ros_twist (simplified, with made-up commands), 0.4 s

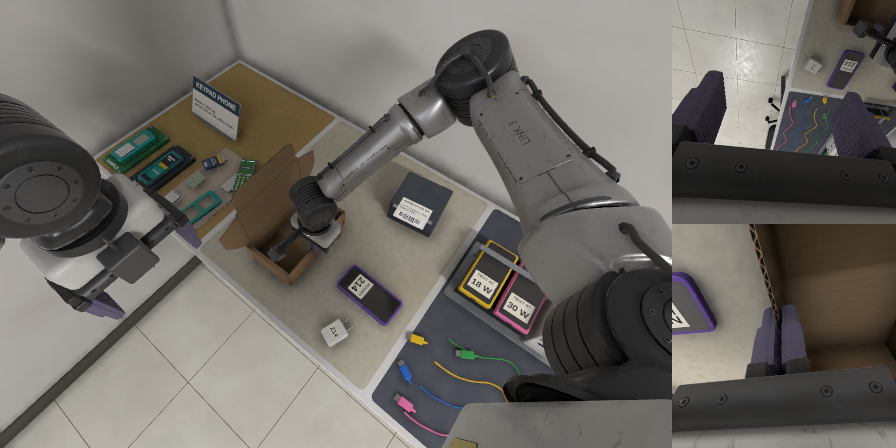R 437 -282 57, 0 0 -100, 100 2 0, 3. L 448 -28 397, 0 0 -100, 0 -100 0, 94. Base. Head -52 61. Camera 201 -51 735, 30 -38 -87, -78 -62 0

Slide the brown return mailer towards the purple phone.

right_twist: {linear: {x: 0.002, y: -0.011, z: 0.000}, angular: {x: 0.01, y: -0.01, z: 0.25}}
right_gripper: {position: 0.030}
left_twist: {linear: {x: 0.000, y: 0.000, z: 0.000}, angular: {x: 0.00, y: 0.00, z: 0.00}}
left_gripper: {position: 0.094}
cmd_vel: {linear: {x: 0.000, y: 0.000}, angular: {z: 0.000}}
head: {pan: 0.00, tilt: 0.00}
